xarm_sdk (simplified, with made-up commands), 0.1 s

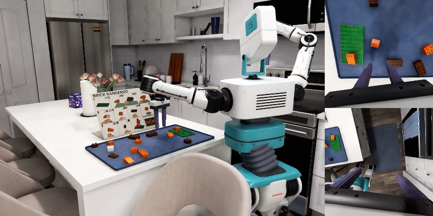R 355 -261 423, 0 0 -100, 0 -100 0, 128. L 490 346 57, 1 -1 -100, -43 90 -1, 49. Base. Camera -1009 858 527, 92 -32 -22, -34 -94 -2
right.set_servo_cartesian([355.5, -260.7, 422.6, -179.9, 0.0, -0.1])
right.set_gripper_position(850)
left.set_servo_cartesian([490.3, 346.0, 56.7, -179.3, 0.3, -154.8])
left.set_gripper_position(328)
base.move(0.0, 0.0, 0.0)

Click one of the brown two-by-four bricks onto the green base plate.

right.set_servo_cartesian([355.4, -260.8, 422.5, -180.0, 0.0, -0.1])
left.set_servo_cartesian([482.2, 399.0, 56.7, -179.8, 0.1, -149.3])
